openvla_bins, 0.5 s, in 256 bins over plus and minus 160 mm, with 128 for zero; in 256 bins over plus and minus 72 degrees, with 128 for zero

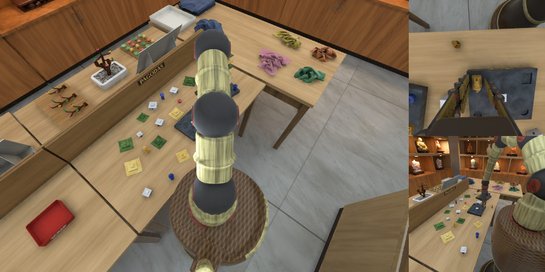R 19 -125 1209, 0 51 86, -62 68 -40, 40. Base. Camera 1828, 0 -49 -87

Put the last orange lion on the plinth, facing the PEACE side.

106 118 84 128 127 127 88 128 128 128
